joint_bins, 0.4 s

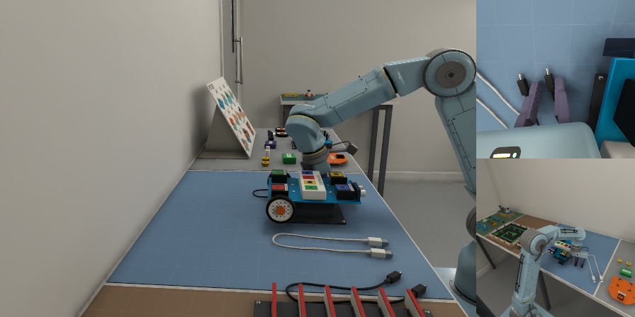R joints 3 20 -8 100 -35 97 -51, 458 -91 19, -36 -8 -93, -21 98 0, 23. Torso joints 247. Base. Camera 610 837 376, 9 -95 -29, -100 -9 -1

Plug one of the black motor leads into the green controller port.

128 128 128 130 129 125 129 82 128 128 128 128
